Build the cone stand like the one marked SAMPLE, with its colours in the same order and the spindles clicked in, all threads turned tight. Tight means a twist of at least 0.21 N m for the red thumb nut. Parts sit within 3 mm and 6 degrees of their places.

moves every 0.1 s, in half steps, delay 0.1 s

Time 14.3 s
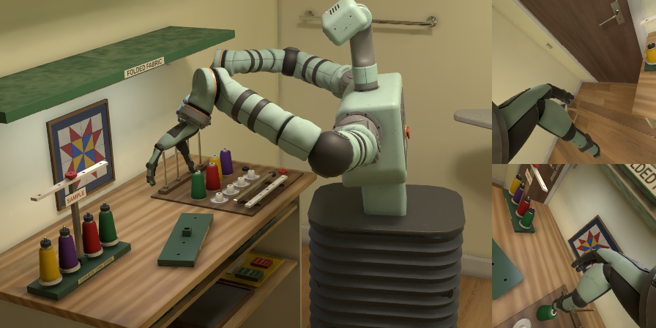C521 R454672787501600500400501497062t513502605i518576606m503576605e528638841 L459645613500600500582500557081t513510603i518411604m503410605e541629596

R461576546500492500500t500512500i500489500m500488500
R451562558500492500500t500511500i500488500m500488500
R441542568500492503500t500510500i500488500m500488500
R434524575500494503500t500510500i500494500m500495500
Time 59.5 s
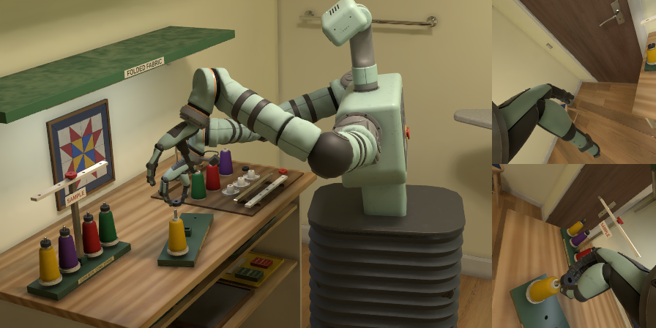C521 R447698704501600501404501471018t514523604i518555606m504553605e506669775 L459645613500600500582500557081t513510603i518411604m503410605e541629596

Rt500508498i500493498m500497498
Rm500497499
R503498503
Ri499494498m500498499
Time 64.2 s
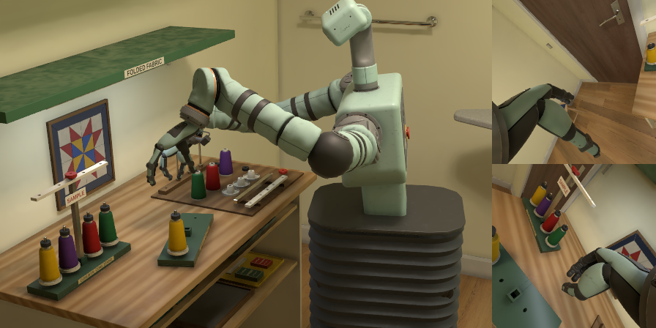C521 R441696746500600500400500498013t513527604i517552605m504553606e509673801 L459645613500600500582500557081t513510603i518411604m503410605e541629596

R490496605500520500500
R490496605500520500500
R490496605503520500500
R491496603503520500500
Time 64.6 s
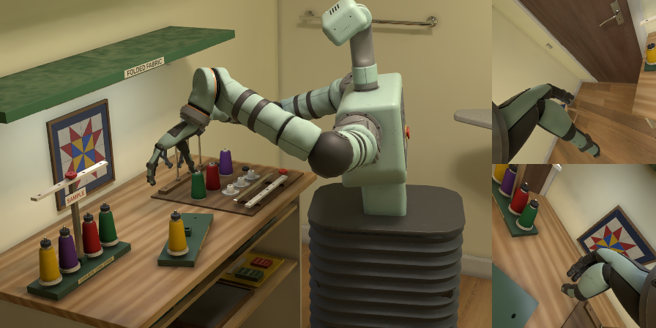C521 R439695769500600499401500513014t513526604i518553605m504553606e514673814 L459645614500600500582500557081t513510603i518411604m503410605e541629596

R493496605500520500500
R492496606500520500500
R492496606500520500500
R492496606502520501500
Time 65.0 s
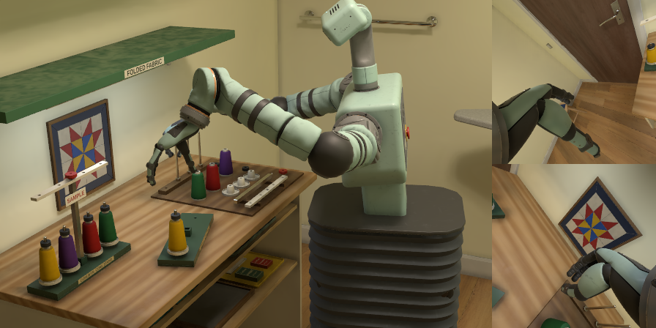C521 R436695792500600500404501528015t513526604i518553605m504553606e519672824 L459645613500600500582500557081t513510603i518411604m503410605e541629596

R490496605502520501500
R491496603500520500500e513480526
R491496603500520500500
R492494606502520501500
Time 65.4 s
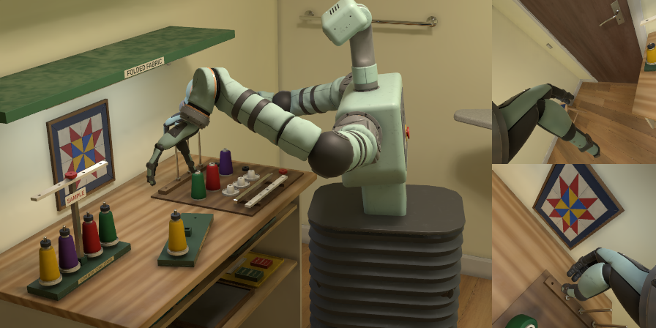C521 R434695816501600500409501542015t513526604i518553605m504553606e523669830 L459645613500600500582500557081t513510603i518411604m503410605e541629596

R491496603502520501500
R492500599502520501500
R495510580502516501500
R498522544502508501500
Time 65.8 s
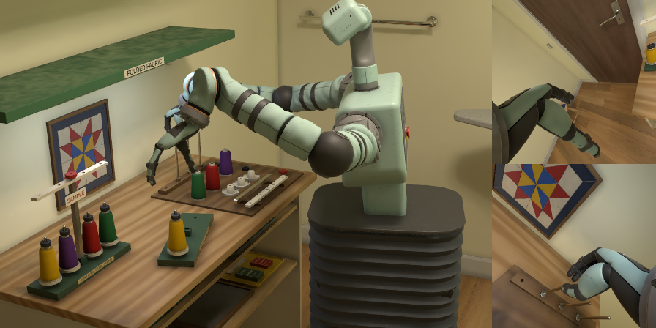C521 R431695838500600500416501555015t513526604i518553605m504553606e524666833 L459645614500600500582500557081t513510603i518411604m503410605e541629596

R500524516
R502512504
hold
hold
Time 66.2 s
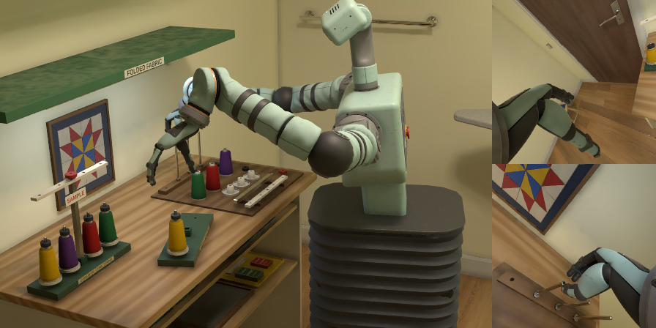C521 R431699841500600500418500557015t513526604i518553605m504553606e524666833 L459645614500600500582500557081t513510603i518411604m503410605e541629596

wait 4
R503498500
hold
hold
R503520500
R503546500
R502562501
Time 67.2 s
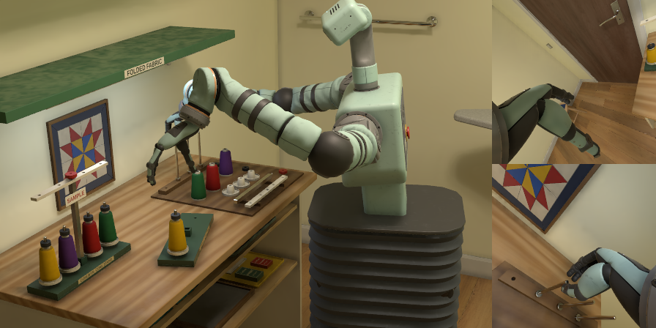C521 R431703841500600500418500557015t513526604i518553605m504553606e524667833 L459645613500600500582500557081t513510603i518411604m503410605e541629596

R503570500
R503566500
R503554500t500502500i500497500m500496499
R503536500t500504500i500495500m500494499
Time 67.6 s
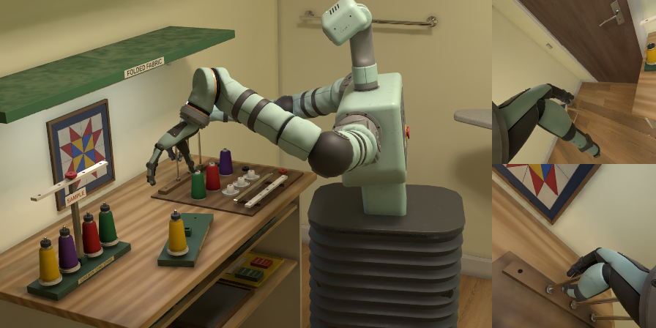C521 R430718841500600500418500557014t513526604i518553605m504553606e525673831 L459645614500600500582500557081t513510603i518411604m503410605e541629596

R503520503i500495500
R503508503t500504500i500495500m500496500
R503502500t500503500i500495500m500496500
Rt500503500i500494500m500496500
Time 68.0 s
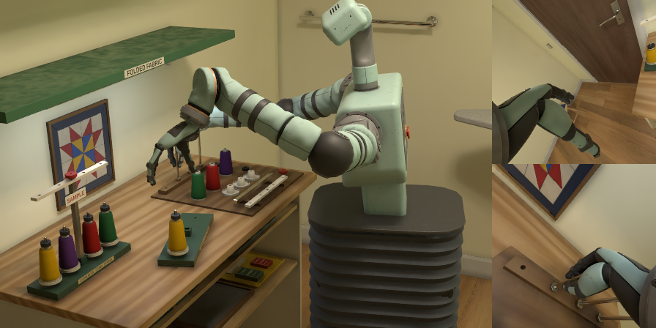C521 R431722841500600500418500557004t513530604i518547606m504547605e525675829 L459645613500600500582500557081t513510603i518411604m503410605e541629596

Rt500504500i500496500m500501500
Rt500502499i500497498m500500499
Rt501506498i499496498m500498499
R503494500t501508497i499495497m500496499
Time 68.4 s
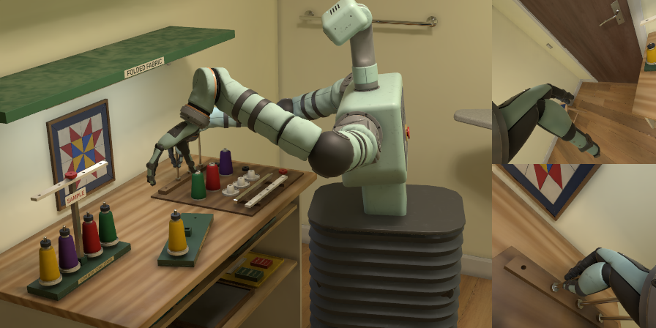C521 R430722841500600500418500557001t513531604i518544606m504546605e525675829 L459645613500600500582500557081t513510603i518411604m503410605e541629596

R504464501
R504434495t500506498i500496499
R506426467500492500500t500505499i500498500m500498499e500476513
R511432435500484500500
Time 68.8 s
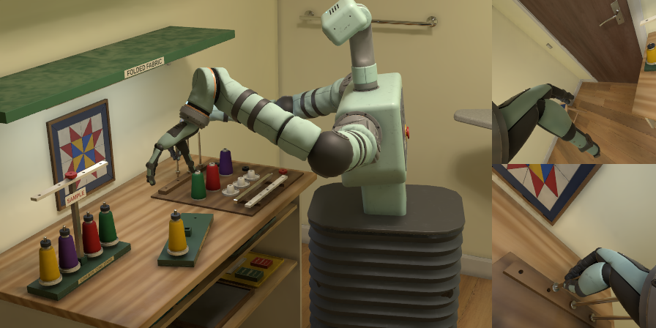C521 R431714840500600500417500556000t513532604i517543605m503545605e525673831 L459645614500600500582500557081t513510603i518411604m503410605e541629596

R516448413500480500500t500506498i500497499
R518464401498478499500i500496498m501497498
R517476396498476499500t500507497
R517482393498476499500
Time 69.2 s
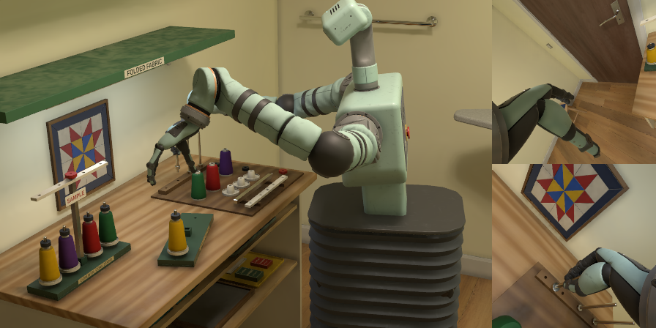C521 R434704820500600501409500542000t513532604i518542605m504545605e526672832 L459645613500600500582500557081t513510603i518411604m503410605e541629596

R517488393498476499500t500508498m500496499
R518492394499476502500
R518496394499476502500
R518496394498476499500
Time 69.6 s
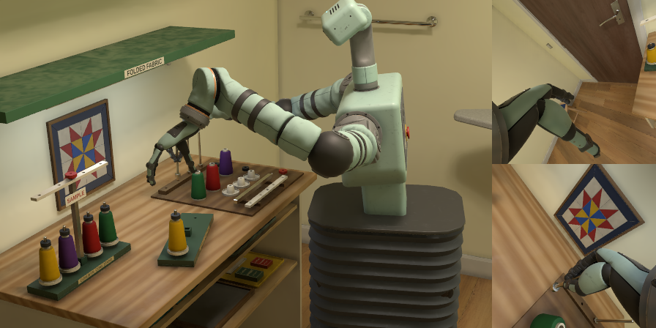C521 R437703797499600501403499526000t513533604i518542605m503545606e524675828 L459645613500600500582500557081t513510603i518411604m503410605e541629596

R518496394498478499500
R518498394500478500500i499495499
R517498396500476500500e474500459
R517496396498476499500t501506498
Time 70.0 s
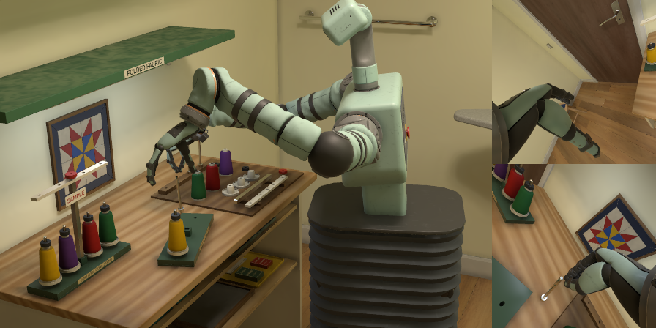C521 R441703773500600501400500508000t512535604i518542605m504542604e519677820 L459645613500600500582500557081t513510603i518411604m503410605e541629596

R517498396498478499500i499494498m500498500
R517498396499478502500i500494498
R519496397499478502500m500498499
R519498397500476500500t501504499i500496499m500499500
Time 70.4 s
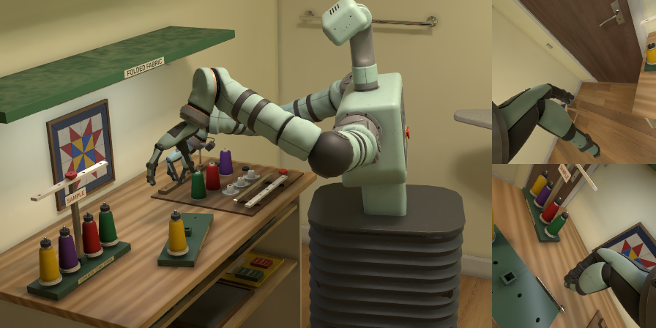C521 R444703749500600501400500491000t512535604i518541605m504541605e514677809 L459645613500600500582500557081t513510603i518411604m503410605e541629596

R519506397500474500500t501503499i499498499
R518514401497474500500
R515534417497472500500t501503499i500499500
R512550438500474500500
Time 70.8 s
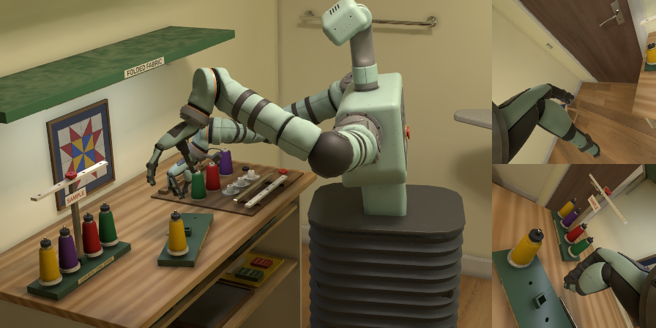C521 R447706727500600500404500472000t511533604i517540605m504541605e510678796 L459645613500600500582500557081t513510603i518411604m503410605e541628596

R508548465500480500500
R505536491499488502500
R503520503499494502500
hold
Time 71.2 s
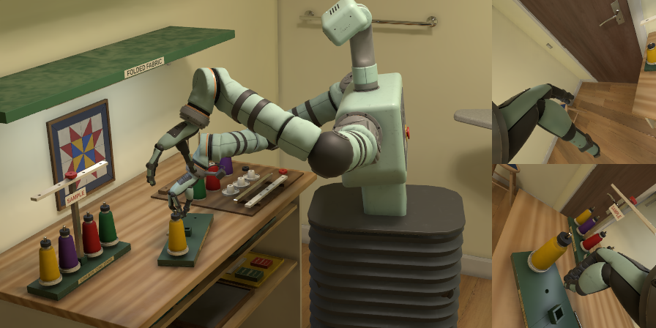C521 R448716720500600501409500460000t512534604i518541605m504541605e511681791 L459645613500600500582500557081t513510603i518411604m503410605e541628596

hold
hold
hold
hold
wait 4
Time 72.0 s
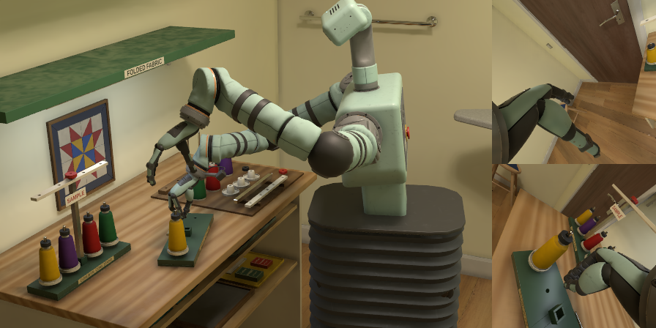C521 R448716720499600501409500459000t512534604i518541605m504541605e512682791 L459645613500600500582500557081t513510603i518411604m503410605e541628596

hold
Rt501502499i500502500m500499499
Rt500492502i500512503m500495494
Rt500478503i500529504m501490479
Rt499466501i498542500m502494466
Rt501466498i498536497m501500469
Rt501476496i496521496m500504482
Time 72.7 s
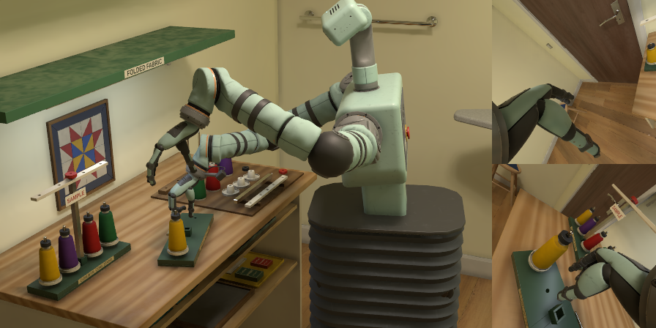C521 R448716720499600501409500459032t511508607i517574608m505531576e512682791 L459645613500600500582500557081t513510603i518411604m503410605e541628596

Rt501487497i496510497
Rm500502497
Rm500502497
R501498506500502500500t500506501i499497501
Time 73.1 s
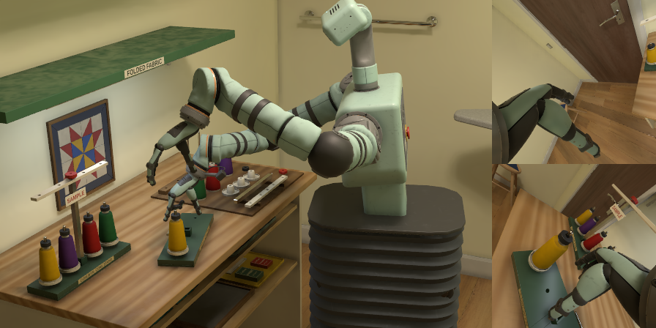C521 R448716720499600501409500459059t512490603i513588604m505536564e512682791 L459645613500600500582500557081t513510603i518411604m503410605e541628596

R494502523506508502500t500512501i500491501
R486506540513516503500t500514501i500488501
R479510555519522502500t500511500i500489500
R474512564523526503500t500511500i500490500
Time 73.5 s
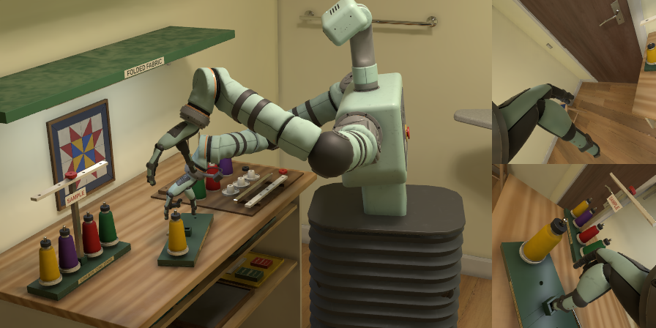C521 R446717727499600507406501467042t513503605i513577606m505537562e512681792 L459645613500600500582500557081t513510603i518411604m503410605e541628596

R473514568525528504500t500512500i500489500
R472514570525528504500t500511500i500489500
R472514570525528504500t500509500i500489500
R472516570525528504500t500508500i500488500e491486485
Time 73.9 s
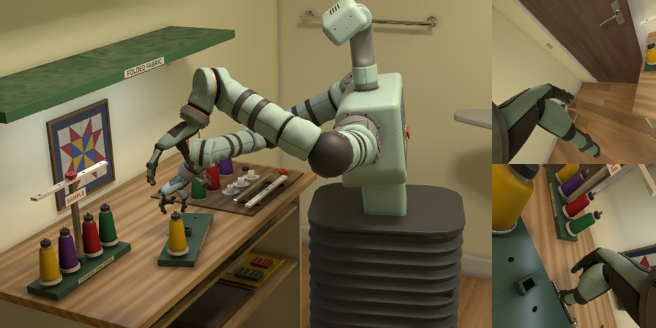C521 R439721742500597525401503488022t513516605i513564606m505537562e511680792 L459645613500600500582500557081t513510603i518411604m503410605e541628596

R475518567525528504500t500508500i500494500
R478518559522524505500t500504500i500495500
R488524544515514504500t500501499i500497499
R496528530506506502500t501511497i502486496m500500499
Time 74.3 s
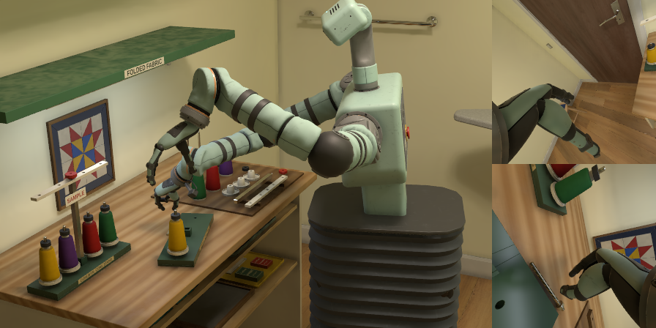C521 R433726756503591541400500507010t513523605i513555606m505537562e510678788 L459645613500600500582500557081t513510603i518411604m503410605e541628596

R502518517t500502500i500499500m500499500
Rm500500501
Rm500500501
hold
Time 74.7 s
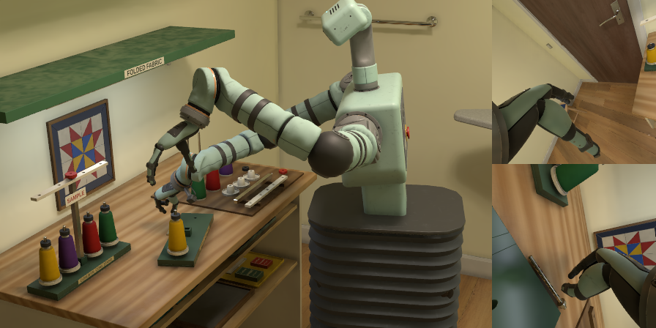C521 R433729759503591542400500509006t513526604i513552605m505536563e510679789 L459645614500600500582500557081t513510603i518411604m503410605e541628596

hold
R505512507
R507526516
R506530518
R505530517
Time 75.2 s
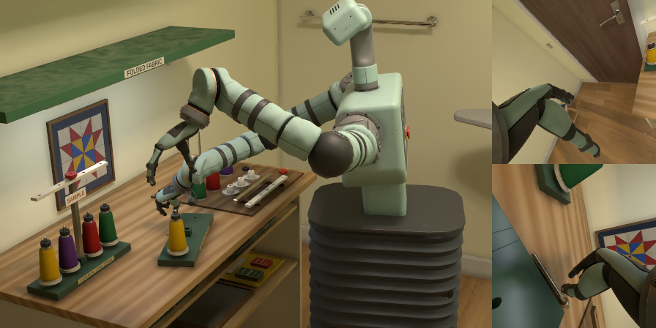C521 R433733760503591542400500509007t513525605i513553606m505537563e511681789 L459645613500600500582500557081t513510603i518411604m503410605e541628596

R504524514
R504518511
R504514508
R502510507
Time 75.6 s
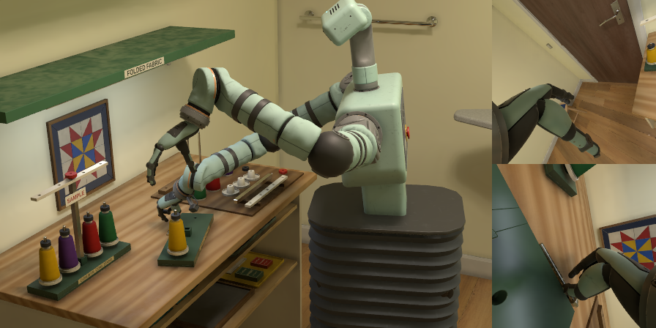C521 R434739763503591542400500509006t512526604i513553606m505537563e512683790 L459645613500600500582500557081t513510603i518411604m503410605e541628596

R504510508
Rt501501501i500497500
Rt501503501i500495500
Ri500494500
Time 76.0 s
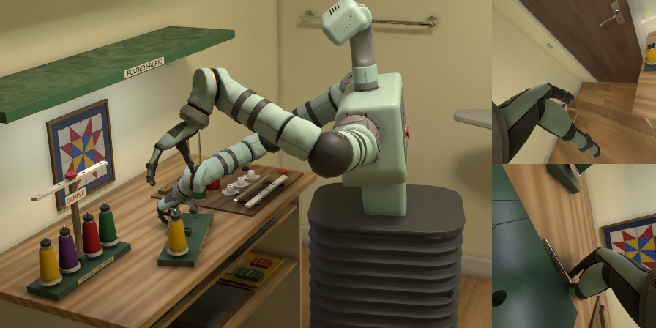C521 R433740764504591542400500509003t512529604i513553606m505537563e512683790 L459645613500600500582500557081t513510603i518411604m503410605e541628596

Rt501505500i501493500
Rt500506500i501492499
Rt500502499i501494498
Rt501506498i502491497m500500499
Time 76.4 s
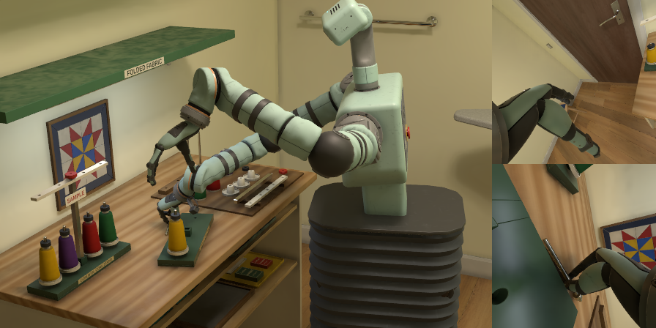C521 R434740764503591542400499509000t512532605i513550607m505537563e512683790 L459645613500600500582500557081t513510603i518411604m503410605e541628596

Rt501510496i502487495m500500497
Rt502512496i503486495
Rm500500497
Rm500500497
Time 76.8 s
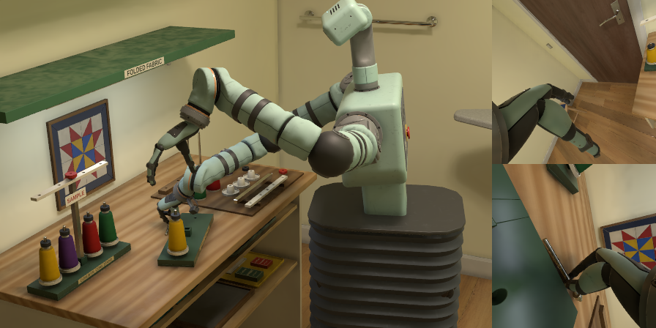C521 R433740764503591542400499509000t512533605i513549606m505537560e512683790 L459645613500600500582500557081t513510603i518411604m503410605e541628596

hold
R503502500i501486495m500500497
hold
hold
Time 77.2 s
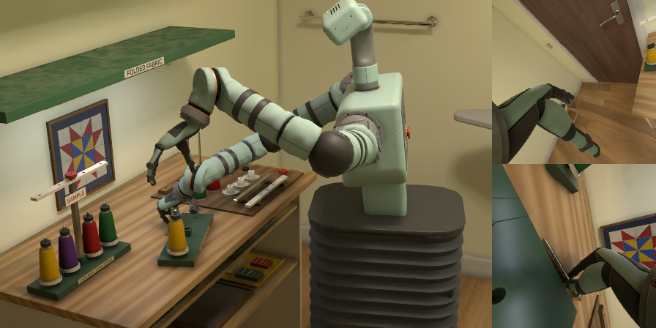C521 R433740764503591542400499509000t513533605i514549606m505537557e512683790 L459645613500600500582500557081t513510603i518411604m503410605e541628596

R509470502498500499500i502487495m500500498
R519444505493500499500e499490540
R541444513482500501500t501510496i502489496m500500498
R566454520472500500500t501511496i502488496m500501498
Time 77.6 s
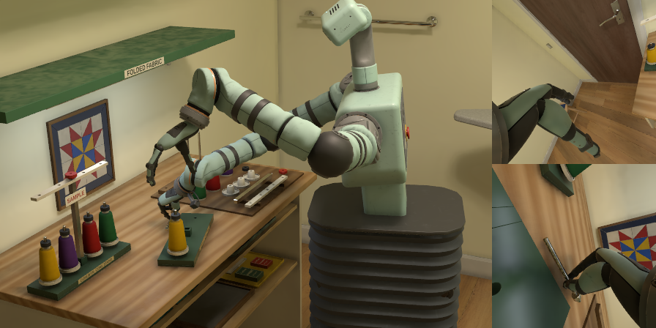C521 R435735764503592540400500509000t513533605i513548606m505537555e512682794 L459645613500600500582500557081t513510603i518411604m503410605e541628596

R580460525466500501500
R582464525463500501500
R579466520464500500500t501512495e556516581
R576470515464500500500e556510571
